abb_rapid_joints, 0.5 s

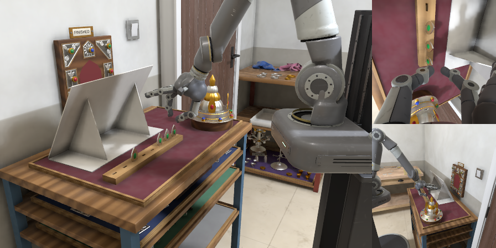R joints 23 10 -12 138 46 7 -54, 461 -258 116, 41 -23 -88, 78 -42 47, 14, tips 0 -11 175, 30 126 155, 0 26 179, -30 127 155. Torso joints 763. Base. Camera 409 871 486, 2 -94 -34, -100 -2 0
MoveAbsJ [22.6,9.9,-12.2,138.2,45.8,7.2,-54.0], vmax, fine, tool0;
g_MoveTo 14.0;
Set_thumb [0.0,-11.2,175.3];
Set_index [30.3,126.4,155.1];
Set_middle [0.0,26.1,178.7];
Set_ring [-30.3,126.5,155.3];
Set_torso [762.9];
Set_base [0.0,0.0,0.0];

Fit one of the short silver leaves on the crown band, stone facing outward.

MoveAbsJ [36.7,12.1,2.6,138.6,56.9,3.0,-64.0], vmax, fine, tool0;
g_MoveTo 14.1;
Set_thumb [0.0,-10.8,175.1];
Set_index [30.3,125.8,155.2];
Set_middle [0.0,26.1,178.6];
Set_ring [-30.3,126.6,155.4];
Set_base [0.2,0.0,0.0];
